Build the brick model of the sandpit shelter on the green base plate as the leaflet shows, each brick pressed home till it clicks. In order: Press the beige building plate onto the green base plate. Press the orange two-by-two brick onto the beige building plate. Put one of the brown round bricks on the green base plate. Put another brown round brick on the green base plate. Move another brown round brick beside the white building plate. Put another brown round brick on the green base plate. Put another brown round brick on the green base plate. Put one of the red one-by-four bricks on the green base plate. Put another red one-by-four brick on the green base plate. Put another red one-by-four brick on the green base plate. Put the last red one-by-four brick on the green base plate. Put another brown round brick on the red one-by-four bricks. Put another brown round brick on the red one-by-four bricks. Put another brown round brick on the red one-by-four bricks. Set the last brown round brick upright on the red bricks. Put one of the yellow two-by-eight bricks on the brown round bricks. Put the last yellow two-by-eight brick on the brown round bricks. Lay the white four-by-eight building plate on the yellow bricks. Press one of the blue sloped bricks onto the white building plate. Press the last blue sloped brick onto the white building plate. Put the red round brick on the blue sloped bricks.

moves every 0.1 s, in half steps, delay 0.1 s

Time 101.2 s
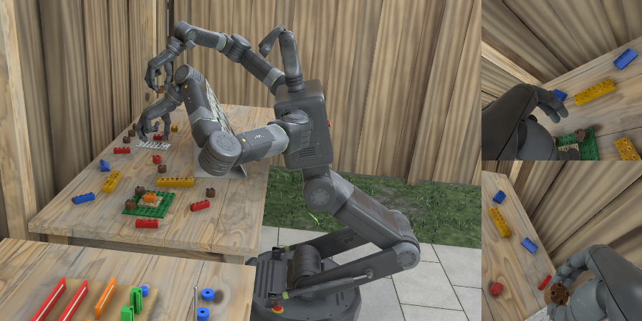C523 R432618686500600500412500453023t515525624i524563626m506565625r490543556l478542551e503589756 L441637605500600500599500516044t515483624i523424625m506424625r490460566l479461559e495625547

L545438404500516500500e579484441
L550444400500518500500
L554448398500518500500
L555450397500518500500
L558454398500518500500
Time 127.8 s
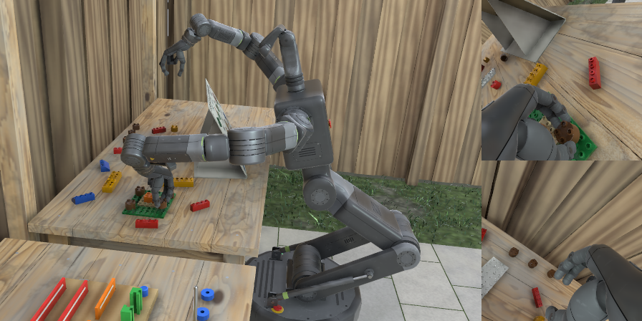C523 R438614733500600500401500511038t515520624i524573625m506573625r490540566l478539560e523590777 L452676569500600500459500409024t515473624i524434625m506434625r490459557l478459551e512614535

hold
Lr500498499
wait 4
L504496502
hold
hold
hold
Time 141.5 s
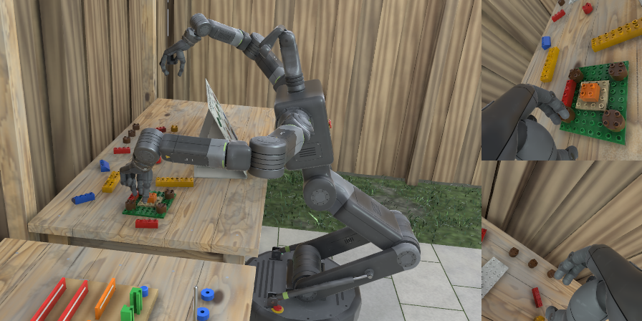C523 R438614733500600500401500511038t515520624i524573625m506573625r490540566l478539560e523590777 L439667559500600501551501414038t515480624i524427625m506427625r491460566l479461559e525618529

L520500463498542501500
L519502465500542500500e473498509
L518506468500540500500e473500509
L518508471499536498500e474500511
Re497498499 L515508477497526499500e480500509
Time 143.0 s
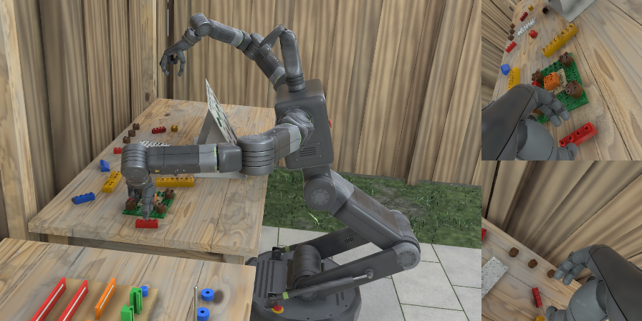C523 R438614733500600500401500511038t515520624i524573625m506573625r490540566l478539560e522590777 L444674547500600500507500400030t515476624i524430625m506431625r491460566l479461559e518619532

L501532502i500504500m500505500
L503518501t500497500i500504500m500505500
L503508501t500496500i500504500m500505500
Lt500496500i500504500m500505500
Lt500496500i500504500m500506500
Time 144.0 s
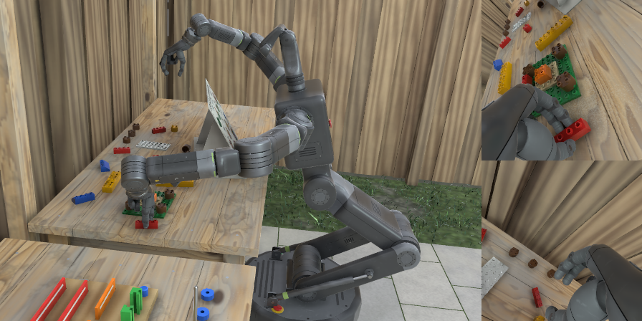C523 R438614733500600500401500511038t515520624i524573625m506573625r490540566l478539560e522590777 L444681547501600500507500400014t515471625i524442626m506442625r491460566l479461559e517620532

L502486503t502479494i498506497m500510496r500500497l501500497
L502470503t502475491i498510496m499512494e503484501
L499448514501504502500t502477492r500500497l501499497
L493436532501510502500m499513494r499500497
L484440559500516500500l500500498
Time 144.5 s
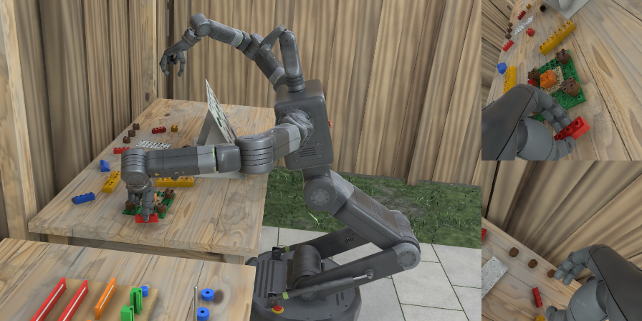C523 R438614733500600500401500511038t515520624i524573625m506573625r490540566l478539560e522590777 L444675549500600500506500400010t516467624i523441625m506443625r491460562l479460556e517618532

L476462582499524498500r500500497l500500498
L476494582500524500500
L483528561500518500500r500499497l500499498
L493542532500508500500
L500538512
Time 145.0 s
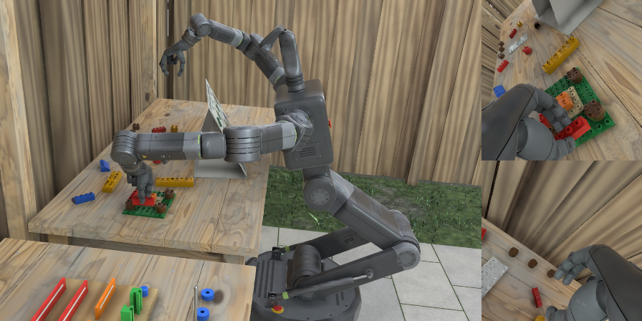C523 R438614733500600500401500511038t515520624i524573625m506573625r490540566l478539560e522590777 L439672564500600500490500401010t516468624i523442625m508443626r490459558l479460553e509614537

L501522502r500499498l500499499
hold
L501502502
Lt501478492m498513493r499498499l500499499
hold
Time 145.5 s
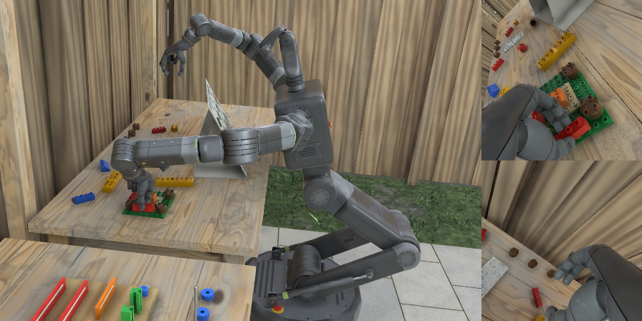C523 R438614733500600500401500511038t515520624i524573625m506573625r490540566l478539560e522590777 L439677565500600500489500401010t516468624i523442625m508443626r490458556l478458551e508615538

L503496501501502502500
L503496505502510503500
L503496510503518505500
L504498514
L504498514501508502500
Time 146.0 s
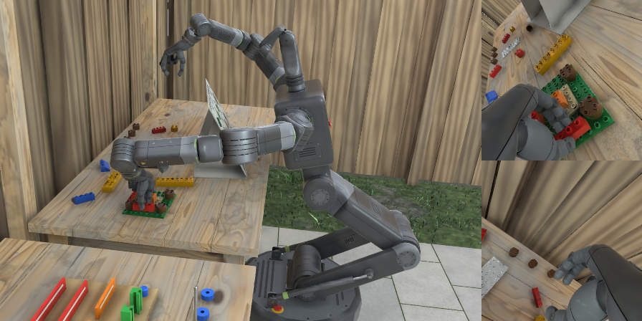C523 R438614733500600500401500511038t515520624i524573625m506573625r490540566l478539560e522590777 L439677566498600502482501402010t516468624i523442625m507443625r489457556l478458551e507615538

L505500513
L504498511
hold
hold
hold
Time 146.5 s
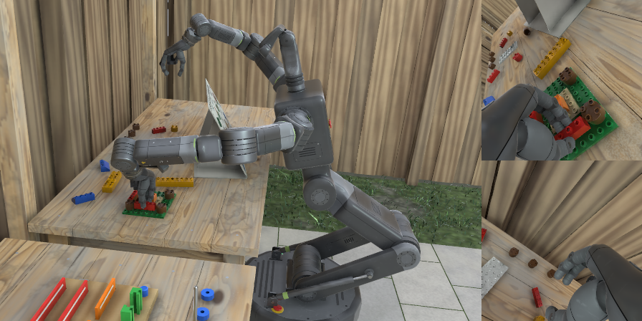C523 R438614733500600500401500511038t515520624i524573625m506573625r490540566l478539560e522590777 L439677568498600502480501402010t516468624i523442625m507443625r489457556l478458551e507615538

L501498502i499509497m498514493
L501500502
L503502501
L503504501
L503506501
L501506502
L501510502
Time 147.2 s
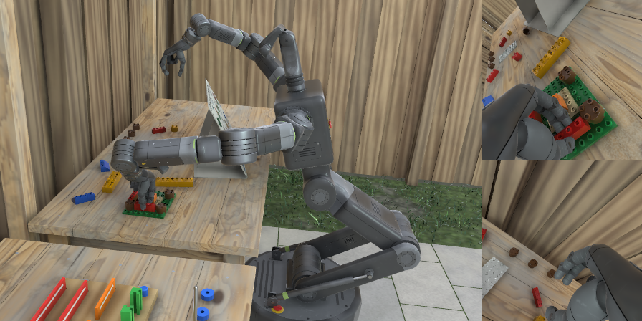C523 R438614733500600500401500511038t515520624i524573625m506573625r490540566l478539560e522590777 L439678568498600502480501402010t516468624i524442625m507443625r489457556l478458551e506616539

L503516501
L503520501
L503524501i499508498
L502520499
hold
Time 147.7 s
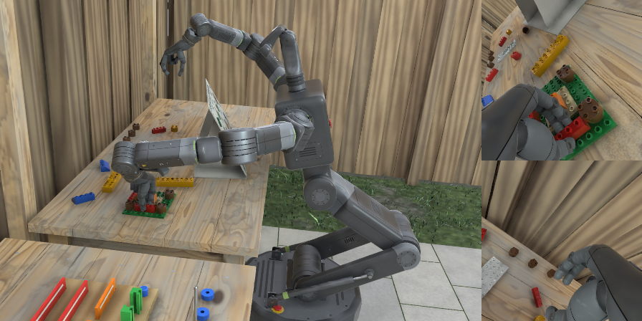C523 R438614733500600500401500511038t515520624i524573625m506573625r490540566l478539560e522590777 L439680568497600502480502402010t516468624i524443625m507444625r489457556l478458551e506616539

L502516499499502498500t502476491i498509496m498511495
hold
hold
hold
L502508499t501482494i498507497m500508496
L502502499t500494498i499502499m500503499
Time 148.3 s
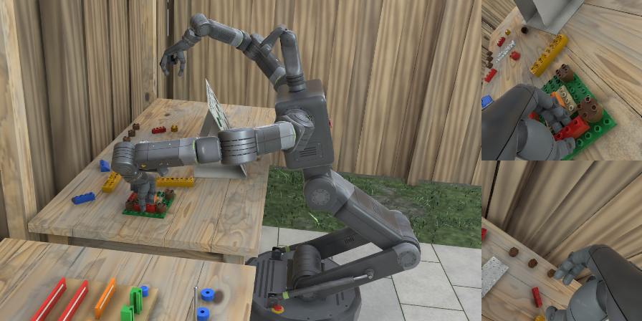C523 R438614733500600500401500511038t515520624i524573625m506573625r490540566l478539560e522590777 L439680568498600502479501402010t516468624i524442625m506444625r489457556l478458551e506616539

L502500499t500501500i500499500m500499500
L503498501t500501500
L503486501t500502500i500499500m500499500
L503472501t500502500i500498500m500498500
L500448512500494500500t500505500i500494500m500493500r500501501l500501501
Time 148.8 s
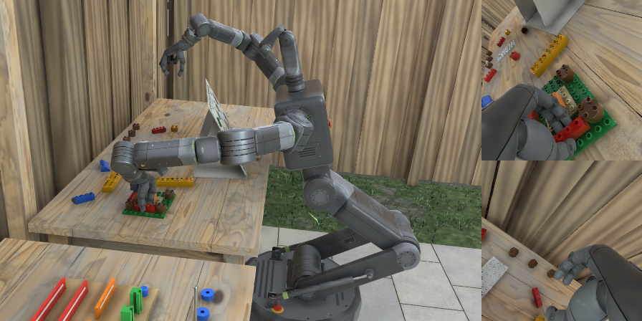C523 R438614733500600500401500511038t515520624i524573625m506573625r490540566l478539560e522590777 L439679568498600502479501402015t516471624i524440625m506442625r489457556l478458551e506616539

L495434526500488500500t499505500i500493500m500491500r500501502l501502505
L482432552500478500500t499503500i500494500r500502506l500501503
L474442574499468498500m500496500r500501504l501502505
L468456591499462498500r501503504l500500503
L467470594499460498500r501502504
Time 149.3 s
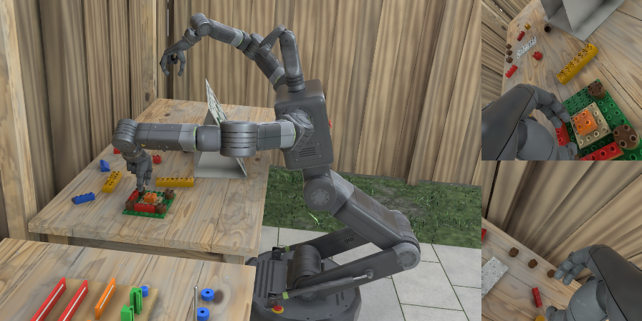C523 R438614733500600500401500511038t515520624i524573625m506573625r490540566l478539560e522590777 L435665579499600501496501400028t515475624i524432625m506432625r490459561l478460556e506611540

L468482591500460500500t500499500r500501503l500500502
L468488591500458500500r500499503l501501503
L469494593500460500500
L470498590500460500500
L474500578500466500500
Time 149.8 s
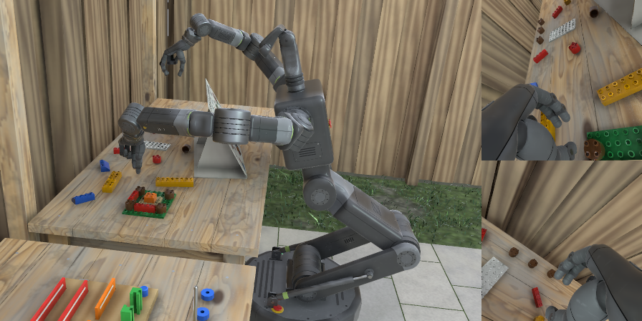C523 R438614733500600500401500511038t515520624i524573625m506573625r490540566l478539560e522590777 L427662601500600500529500404027t515475624i524432625m506432625r490460566l479461560e502605545

L478500562500472500500
L488500535500484500500
hold
hold
L502498499501500502500
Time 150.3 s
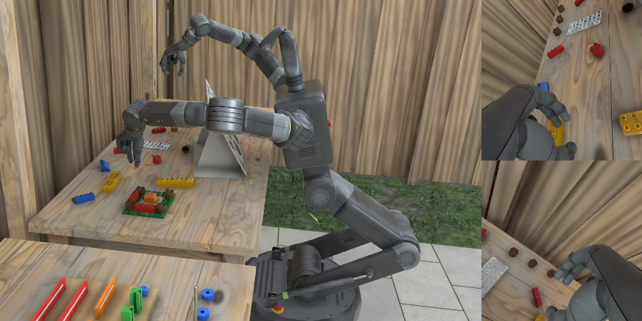C523 R438614733500600500401500511038t515520624i524573625m506573625r490540566l478539560e522590777 L423663612500600499544499410027t515475624i524432625m506432625r490460566l479461560e497600551

hold
hold
B497497495
B488490484
B477481470
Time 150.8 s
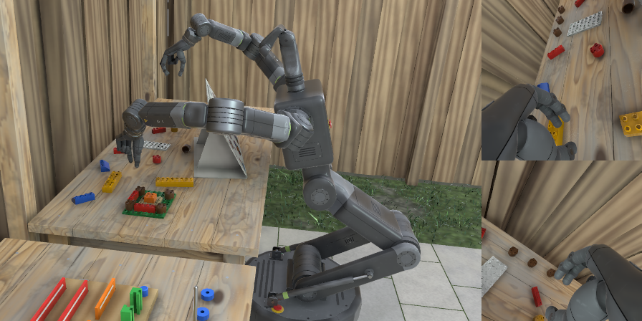C523 R439614734500600500401500512038t515520624i524573625m506573625r490540566l478539560e523590778 L423663613500600500544500410027t515475624i524432625m506432625r490460566l479461560e498600551

B472477464
B477480470
B488491483
B498504486
B504518474
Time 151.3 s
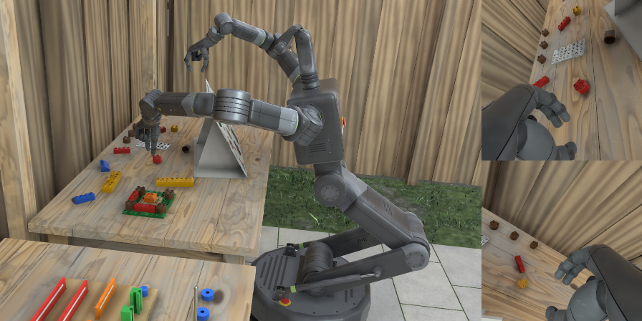C523 R460614756499600499402499521038t515520624i524573625m506573625r490540566l478539560e547590790 L433661636499600499535500406027t515475624i524432625m506432625r490460566l479461560e499600567

B507527454
B508534440
B508536434
B507535436
B506530443
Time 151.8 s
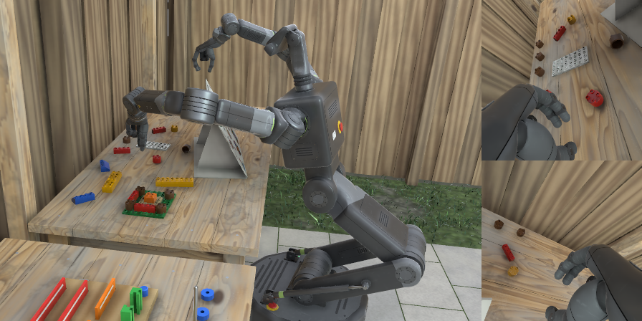C523 R469614763500600500408500538038t515520624i524573625m506573625r490540566l478539560e560590783 L421662650500600500518500402027t515475624i524432625m506432625r490460566l479461560e478600570

B504522458
B502512477
hold
hold
hold
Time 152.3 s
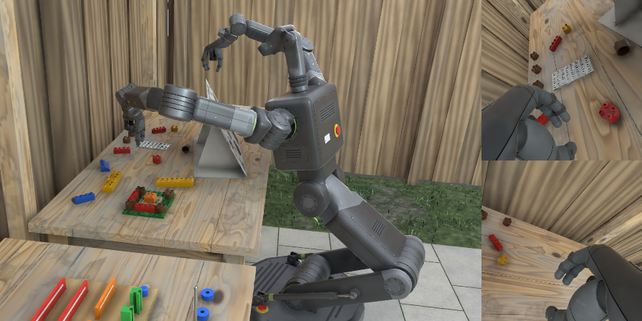C523 R476614767500600500412500547038t515520624i524573625m506573625r490540566l478539560e572590777 L417663660500600500508500400027t515475624i524432625m506432625r490460566l479461560e463600576

hold
hold
hold
hold
L503490501
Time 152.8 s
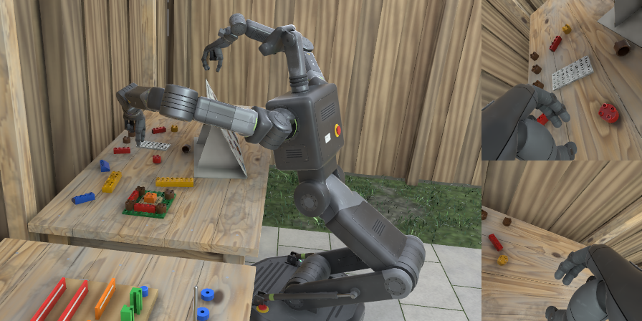C523 R476614767500600500412500547038t515520624i524573625m506573625r490540566l478539560e571590777 L417663660500600500508500400027t515475624i524432625m506432625r490460566l479461560e463600576

L502458499
L502422499
L502396499
L504400500
L503432501
